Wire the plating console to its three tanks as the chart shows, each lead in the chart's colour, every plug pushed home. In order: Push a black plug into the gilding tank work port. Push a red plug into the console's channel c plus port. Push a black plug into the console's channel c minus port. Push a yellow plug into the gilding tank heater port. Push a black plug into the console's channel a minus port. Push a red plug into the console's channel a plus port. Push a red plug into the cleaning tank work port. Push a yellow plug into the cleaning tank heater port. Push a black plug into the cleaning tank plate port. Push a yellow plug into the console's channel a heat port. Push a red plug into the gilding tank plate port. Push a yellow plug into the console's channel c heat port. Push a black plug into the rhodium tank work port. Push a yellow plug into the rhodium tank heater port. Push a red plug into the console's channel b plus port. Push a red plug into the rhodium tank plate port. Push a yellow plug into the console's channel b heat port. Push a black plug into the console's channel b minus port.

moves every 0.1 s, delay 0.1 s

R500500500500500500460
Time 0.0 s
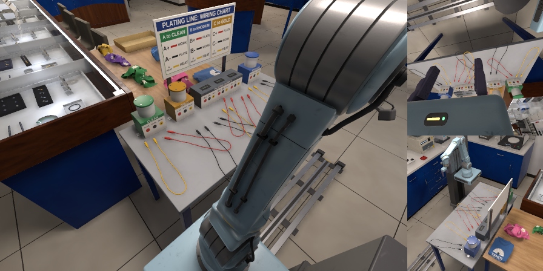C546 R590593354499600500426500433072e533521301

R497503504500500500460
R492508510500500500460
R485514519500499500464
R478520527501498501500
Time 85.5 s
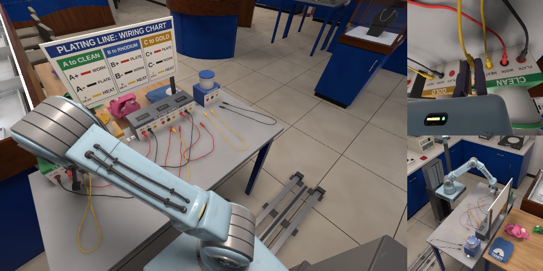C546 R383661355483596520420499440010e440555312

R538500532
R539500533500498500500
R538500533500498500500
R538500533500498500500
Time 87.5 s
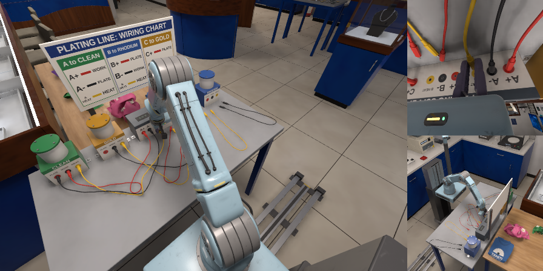C546 R438668417482597519425499434010e477561360

hold
R500500500500499500500
R499499501
R498498503
R497499504
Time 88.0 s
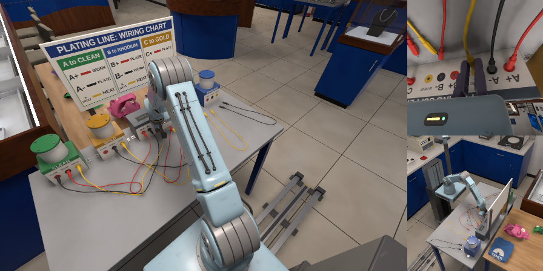C546 R437668418482596519425499433010e477561360

R496500504
R496500504
R496500504
R496500505
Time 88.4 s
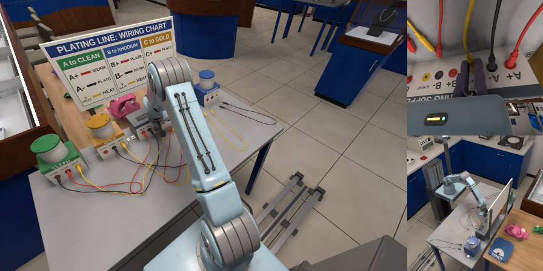C546 R436668420482597519425499433010e476563361

R495500506
R494500507
R494500507
R495500506
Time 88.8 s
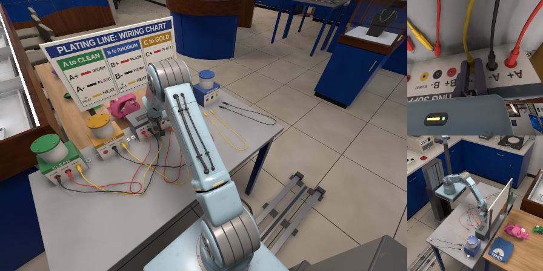C546 R434668421482597518425499434010e475564362

hold
hold
R498500502
R499500501502500501510
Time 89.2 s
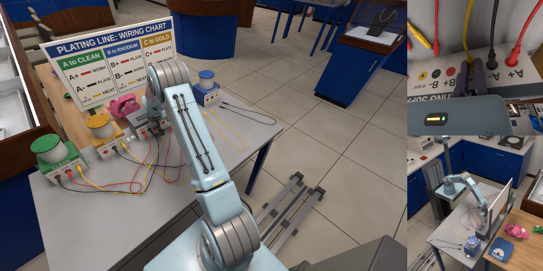C546 R434668421483597518425499433010e475564362

R500500500501500501508
hold
hold
R501498500
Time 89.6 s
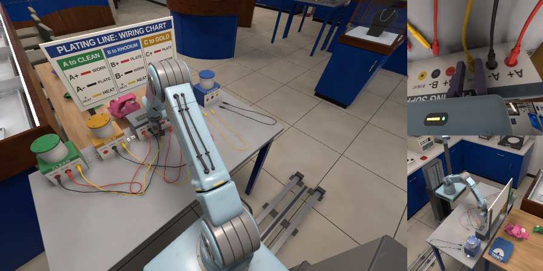C546 R434668421482596519425499433018e476564362

R504493496500500499500
R509486493499500499500
R523482495
R538484500500501500504
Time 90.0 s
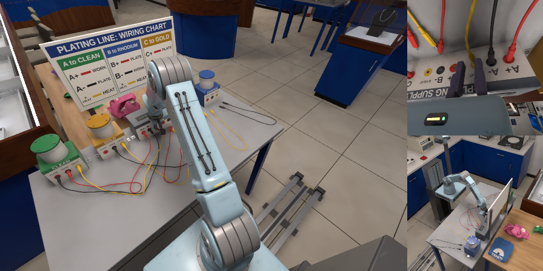C546 R440663419483597518425499433018e480558359

R546489507500502500500
R549495512500503500500
R549499515500504500500
R550499516500505500500
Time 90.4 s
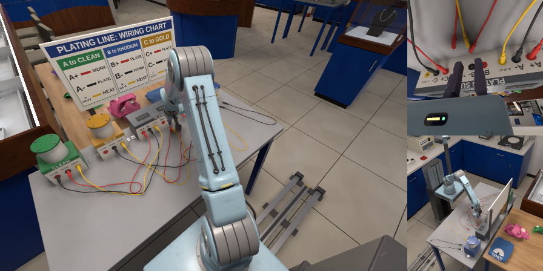C546 R458660423483597519423499436022e490555360

R550498516500505500500
R551498516501504500500
R550499515501504500500
R547502515500504500500
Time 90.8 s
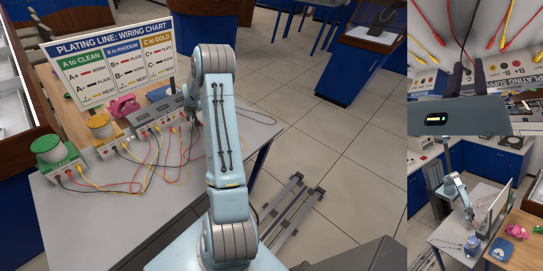C546 R482659432484596521418500442022e507555364

R537510514
R526517512500501500500
R512518508
R503514504
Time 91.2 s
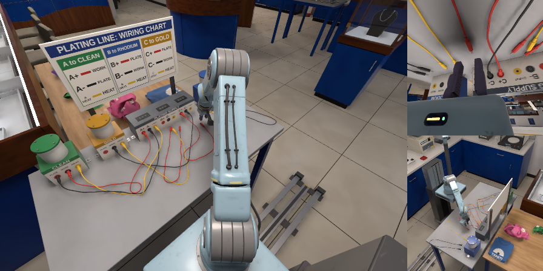C546 R494664436485597521417499444022e514559367

R499508501
hold
R500500500
hold
R500502500
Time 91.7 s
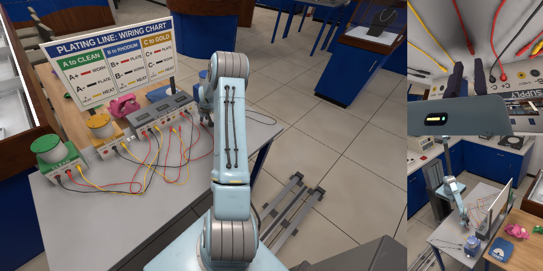C546 R494667437485596522417499444022e514561369

R499507501
R498513503
R498517505500499500500
R498518505
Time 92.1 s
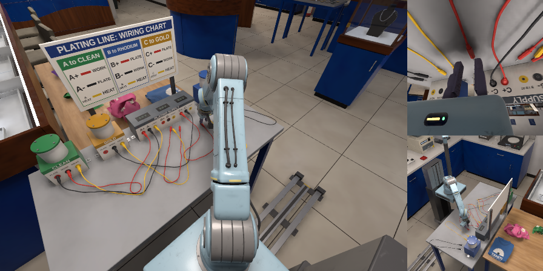C546 R493671438485597521417499444022e514564371

R498517504
R498514503
R499509502
R499506501
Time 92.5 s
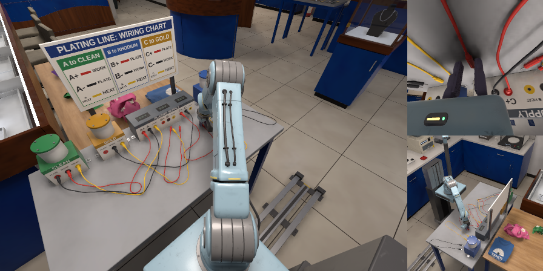C546 R493678440485596521417499444022e513570375

hold
hold
R500500500500500500477
hold
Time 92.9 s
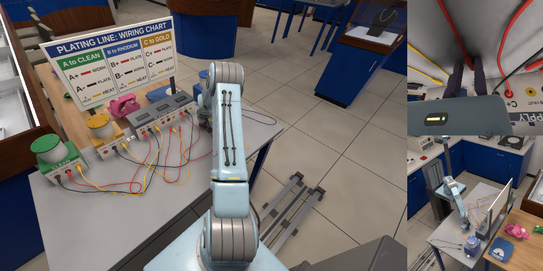C546 R492679440485596521417499444022e513570375

hold
hold
hold
hold
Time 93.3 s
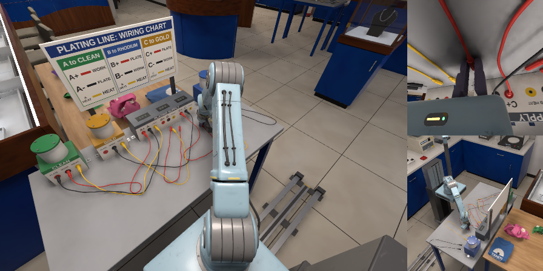C546 R492679440485596521417499444011e513571375

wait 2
R499491499
R497480498
R493468495
R488462492
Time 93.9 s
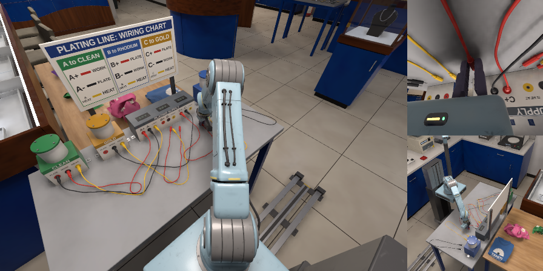C546 R491673439485596521417499444011e512565372

R478467483500499500500
R468479476
R461490472500498500500
R459497471500498500500
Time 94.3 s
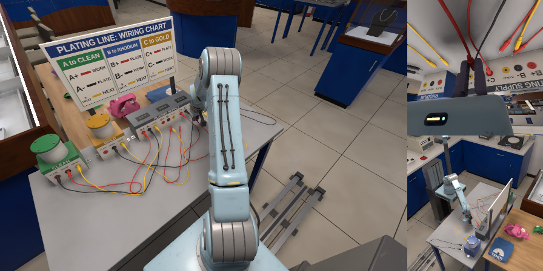C546 R481661431484596522418500443011e504554363

R459500471500498500500
R459501471
R459500470500498500500
R458500470500498500500
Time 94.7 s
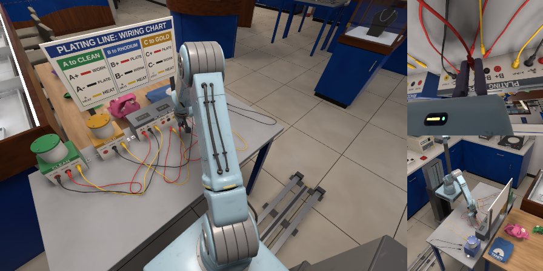C546 R463661417484596521420500440011e491550357

R459500471500498500500
R458501470499498500500
R459500470499498500500
R459500470500498500500
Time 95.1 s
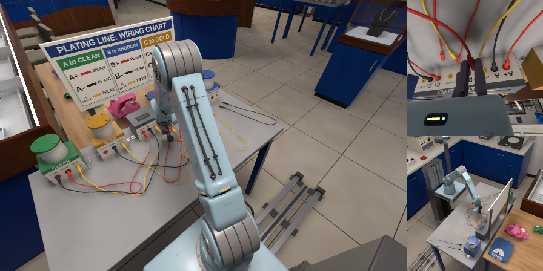C546 R445661404483597520422500438011e479549349

R458500470500498500500
R459500470500498500500
R460500470500498500500
R459500470500498500500
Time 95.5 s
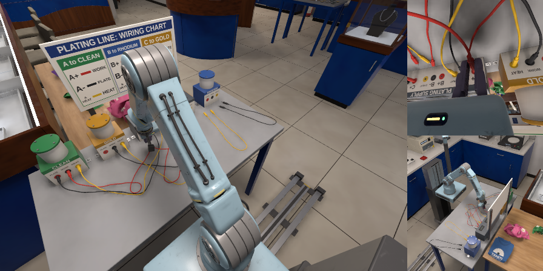C546 R427661390483596520423500436011e466548339

R459501471500498500500
R459501470
R460501471500499500500
R459502472
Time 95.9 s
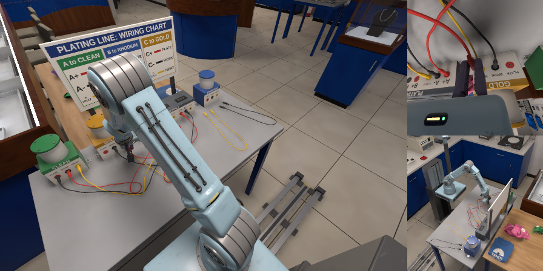C546 R409661377482596519425500434011e454550329

R464508480
R469515489
R477517502
R484513510
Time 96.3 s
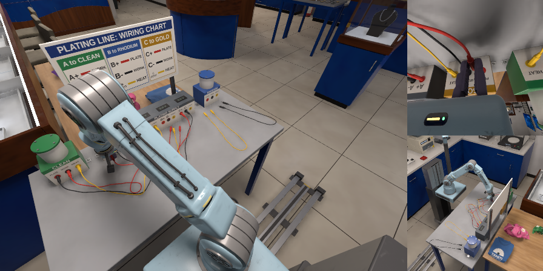C546 R396665369483597519425500434011e446555324

R489508512
R492503509
R496500505
hold
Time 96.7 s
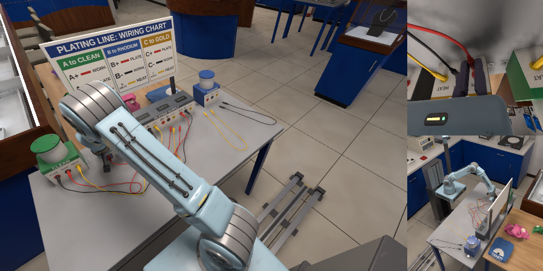C546 R390669373482597519425500434011e442561327

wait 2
R500499500
R499499502
R498499503
R497499504
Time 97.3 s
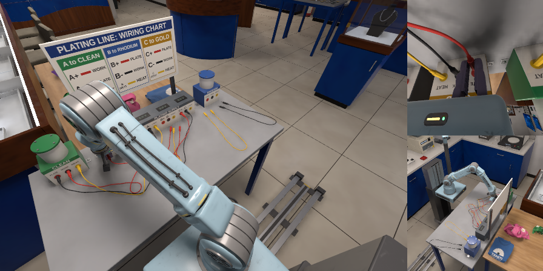C546 R390668374482597519425500434011e442562328

R497500504
R497500504e497504498
R496500504e497504498
R496500505
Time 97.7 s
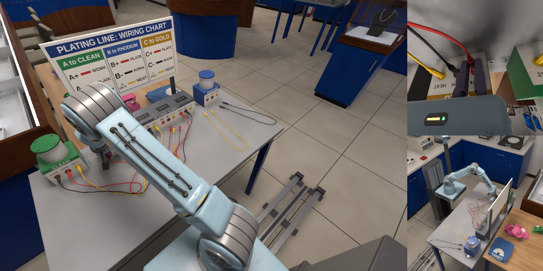C546 R388668376483597519425500434011e441563328

R495500506
R495500506
R495500507
R494500508
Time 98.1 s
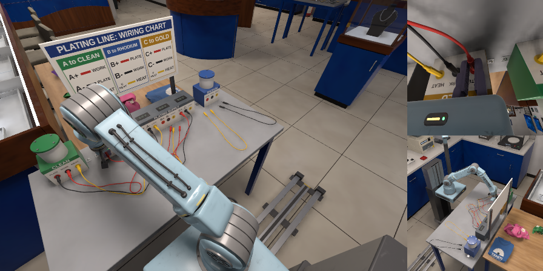C546 R387668377483597518425500434011e441564329

R494500507
hold
hold
R498500503
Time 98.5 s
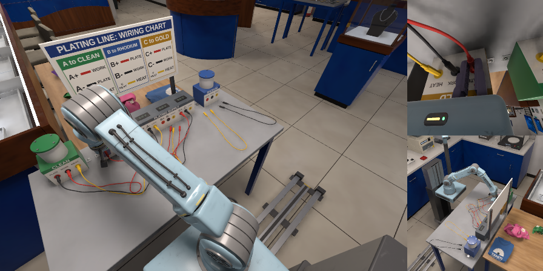C546 R386668378483597518425500434011e440565329

R499500500502499501510
R500500500502499501508
hold
hold
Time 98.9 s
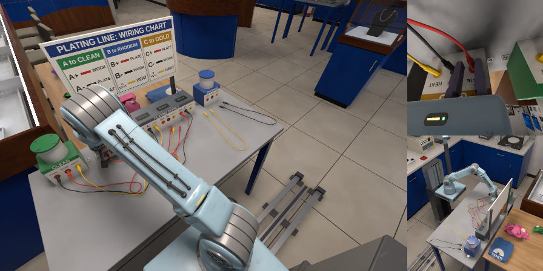C546 R387668378482596520426500433021e441564328

R500498499
R504492496499501500500
R509486494499501499500
R522483501499502499500
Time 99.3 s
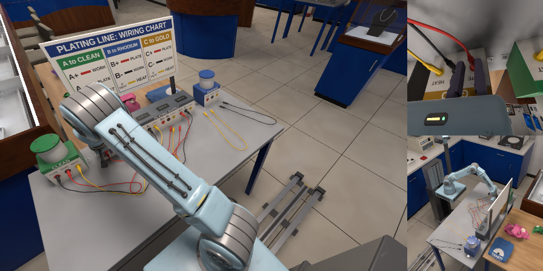C546 R388665376483597519425500434019e443561327

R534484510499504500503
R540489522500507500500
R541496528500509500500
R542499532500511500500
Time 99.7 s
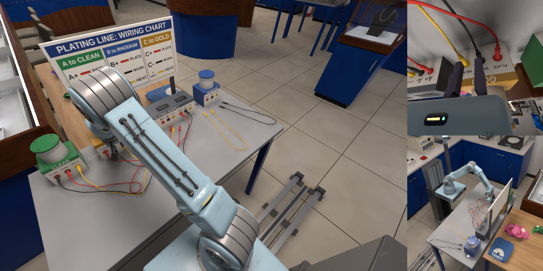C546 R405660385485597520419500441022e452554331

R543499532500512500500
R541499531501513500500
R541498532501514500500
R543498533500514499500
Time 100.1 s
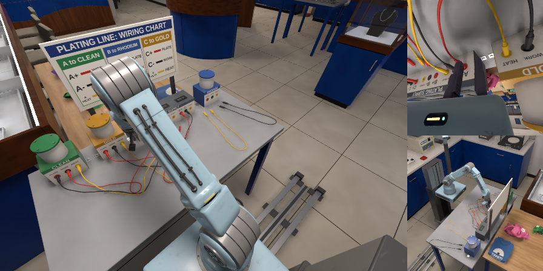C546 R423659399489596524409500459022e459553338

R542499532500514500500
R542499532501513500500
R541499531501512500500
R541501531500511500500
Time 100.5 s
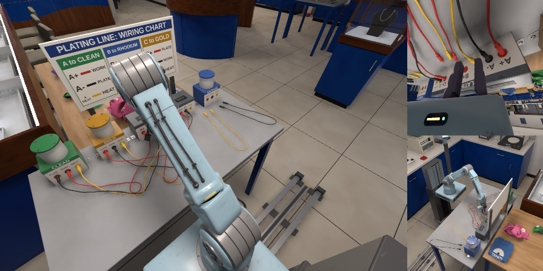C546 R441659413494596526403500478022e465554345

R539505530500509500500
R528515524500506500500
R514523516500503500500
R506522509
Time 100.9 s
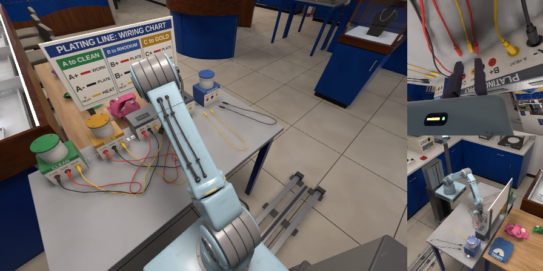C546 R453665424496596526401500487022e470559354

R501515505
R499508501
hold
hold
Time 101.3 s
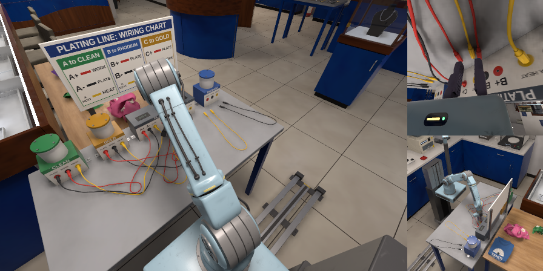C546 R454669425497596526401500488022e469562357

hold
R502505495500502500495
R504510491500505500500
R503513491500505500500
R502515493500503499500
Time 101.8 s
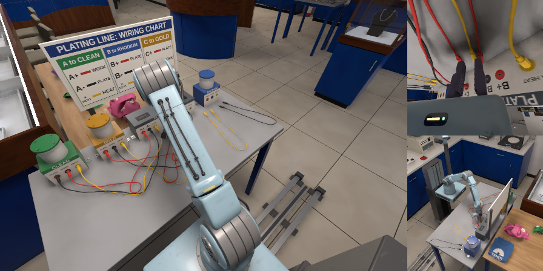C546 R454671423497596526400500491017e468562356

R502514496
R501511499500501500500
R500509500
R499506500
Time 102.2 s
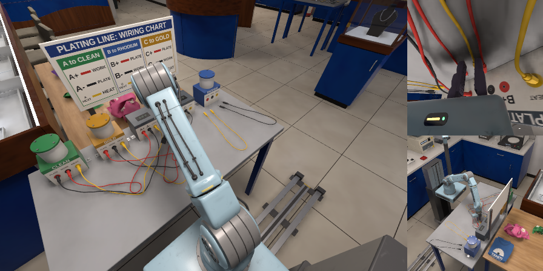C546 R455677421499596526400501494017e466565357

R497503502
R496500505
R496500508
R499501510
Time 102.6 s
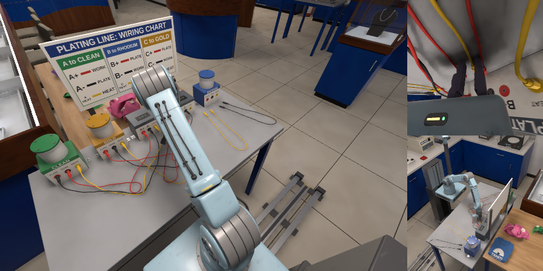C546 R454678423499596526400500495017e466568358

R500500511
R500500510
R500500507
R501500505
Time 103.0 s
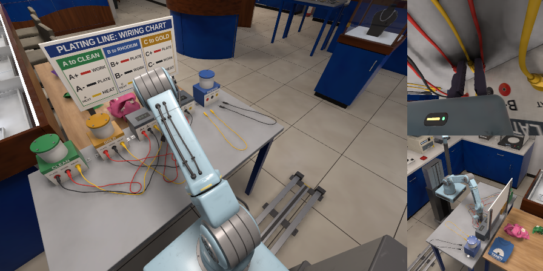C546 R453679427499596526400500495017e466570360

hold
R500500501
R500500500500500500483
R500500500
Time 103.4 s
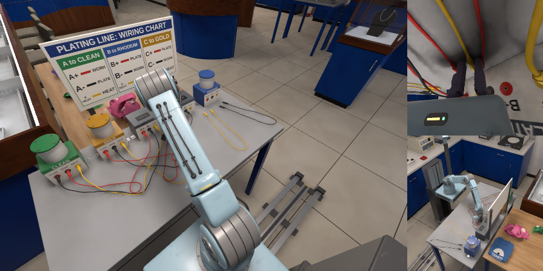C546 R454679428499596526400500495017e466570361

hold
hold
hold
hold
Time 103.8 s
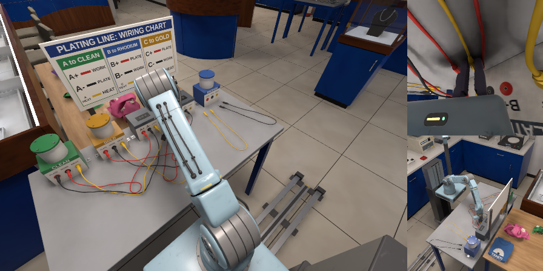C546 R454679428499596526400500495010e466570360

R500493495
R501484489
R504470489500498500500
R508462493499495500500
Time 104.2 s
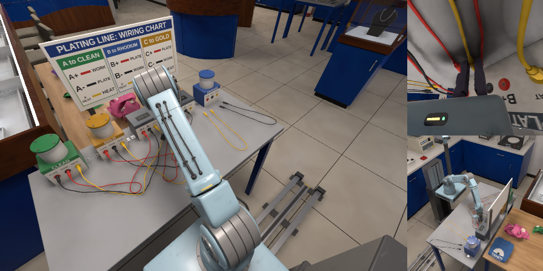C546 R454674425499596527400500494010e468563357

R516467501499490500500
R522478510500485500500
R525489516500483501500
R525495516500483501500
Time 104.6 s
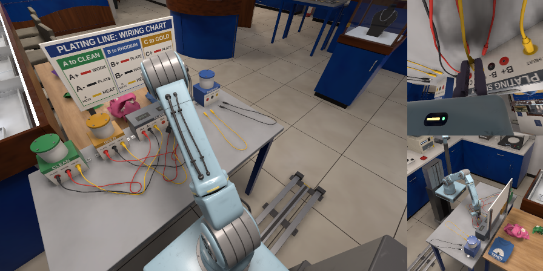C546 R461661427494596526403500476010e481556358

R524498516500483500500
R524500517500482500500
R524501517500482501500
R526500518500483501500
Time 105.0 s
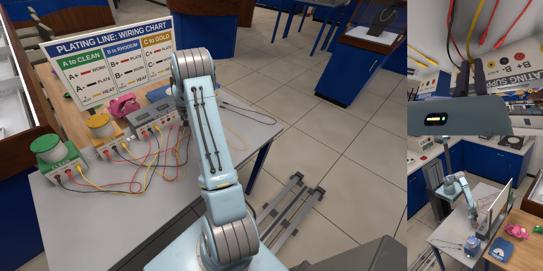C546 R470660434488596523411500454010e493557363

R530500523500485500500
R532503527500488500500
R525510528500493501500
R514516526
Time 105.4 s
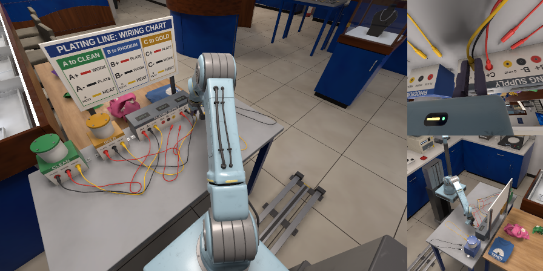C546 R484661445482596519425499434010e509566373

R501516522
R492513518
R490507513
R492502509
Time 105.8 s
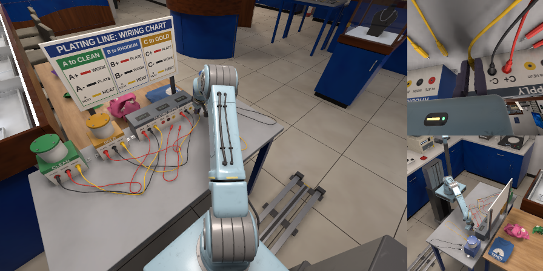C546 R484668455481596519426498433010e508576378

R496500504
hold
hold
hold
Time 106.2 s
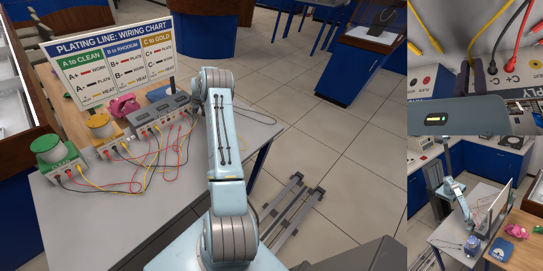C546 R482668456481596519425499433010e507577378

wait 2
R498499501
R497498503
R496499504
R497500504
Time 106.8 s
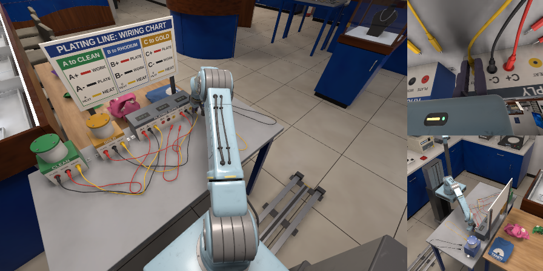C546 R481667457481596519425499433010e506578379

R497500503
R497500503
R496500504
R496500505500500500500
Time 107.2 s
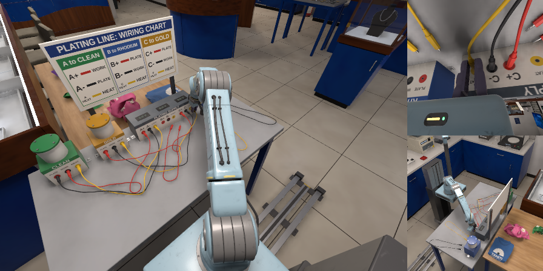C546 R480667458481596519425498434010e505579379

R495500506
R494500507
R494500507
R494500507
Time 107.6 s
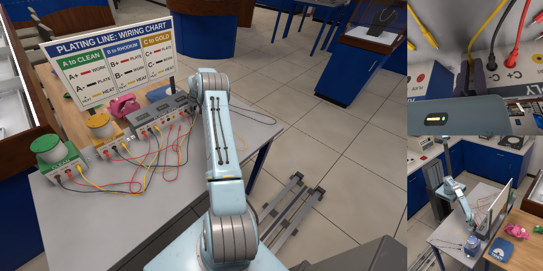C546 R479667460482597518425498434010e504581380

R495500506
hold
hold
R497500503
R499500501502500501510
